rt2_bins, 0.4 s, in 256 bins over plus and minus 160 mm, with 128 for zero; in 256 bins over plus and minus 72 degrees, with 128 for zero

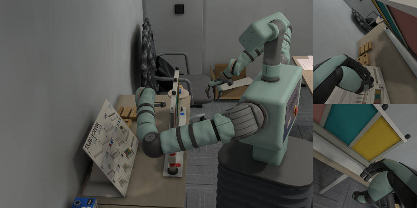R 363 -358 203, 0 0 -100, 99 12 0, 35, tips 13 16 104, 20 63 106, 5 63 106. L 531 64 246, 1 0 -100, -71 71 0, 11, tips 12 -31 104, 18 -56 107, 3 -54 108. Base. Camera -264 1268 1146, 45 -74 -49, -87 -50 -4

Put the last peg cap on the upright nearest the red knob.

0 128 128 128 128 128 128 144 128 128 128 128 128 128 128 128 128 105 121 201 128 129 135 255 128 128 128 128 128 128 128 128 128 128 128 128
